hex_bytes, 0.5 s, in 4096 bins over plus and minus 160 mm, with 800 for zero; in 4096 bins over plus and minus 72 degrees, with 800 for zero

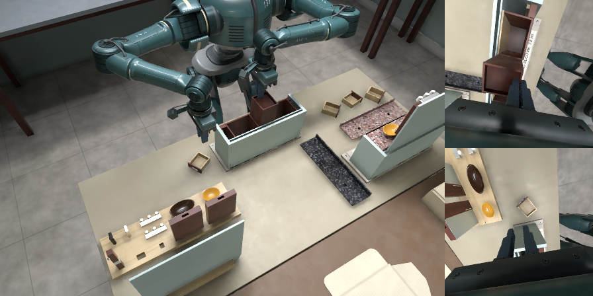R -63 829 655, 0 100 0, -48 0 88, 18. L 130 794 816, 1 100 -1, -48 1 88, 3. Base. Camera 1039, 0 81 59, 100 0 0

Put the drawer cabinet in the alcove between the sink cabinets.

800800800800800800D4E8177FFB2D800800800FFF800800800
